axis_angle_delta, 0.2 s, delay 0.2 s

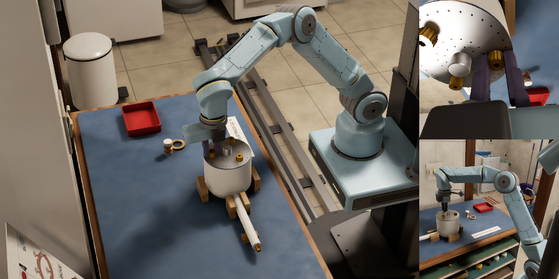R 580 216 1037, 0 0 -100, 100 6 0, 16. Camera 911 1550 2172, -18 -76 -62, -97 26 -3

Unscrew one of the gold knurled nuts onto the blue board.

position: 0.3 -0.5 0.0; rotation: 0.00 0.00 1.00 46.2; gripper: 0.0
